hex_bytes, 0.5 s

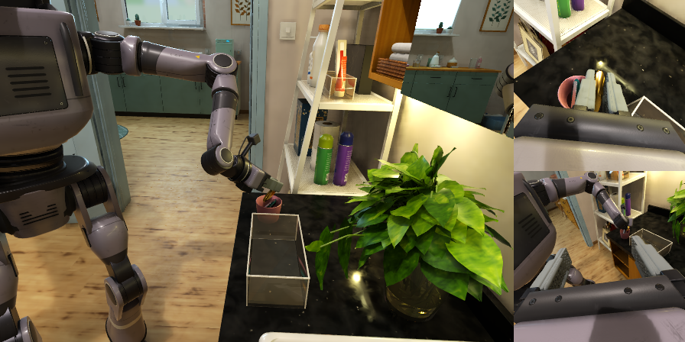R -377 68 302, 48 21 85, 87 5 -50, 94. L 60 374 719, 71 54 46, 54 1 -84, 17. Camera 508, 1 42 91, 100 -2 0

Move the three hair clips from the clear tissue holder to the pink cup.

8008008018018008000006246D69E1804879803EDB
